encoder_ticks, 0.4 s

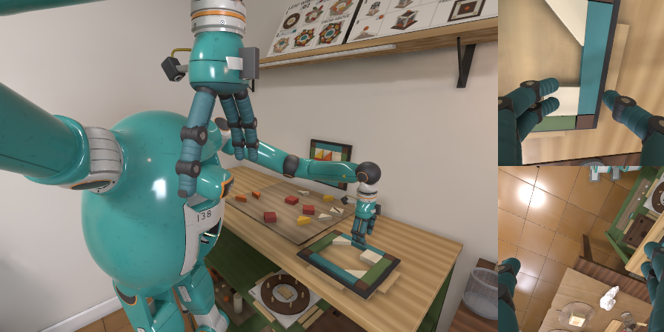R joints 121 84 -70 112 127 -109 -28, 327 -250 451, 0 0 -100, 0 100 0, 126, tips 0 -75 146, 12 74 147, -12 74 147. L joints 56 41 -32 77 -132 101 93, 560 299 76, 10 13 -99, 43 89 16, 46, tips 0 32 146, 12 -31 147, -12 -31 147. Torso joints 482. Base. Camera 472 -506 534, -38 88 -28, 92 39 0
3425,3006,1253,3319,3496,810,1726,126,0,-75,146,12,74,147,-12,74,147,2690,2519,1680,2922,546,3192,3104,46,0,32,146,12,-31,147,-12,-31,147,482,0,0,2048

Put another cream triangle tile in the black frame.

3425,3006,1253,3319,3496,810,1726,126,0,-75,146,12,74,147,-12,74,147,2543,2675,1811,3012,679,3205,3102,37,0,27,146,12,-26,147,-12,-26,147,482,0,0,2048
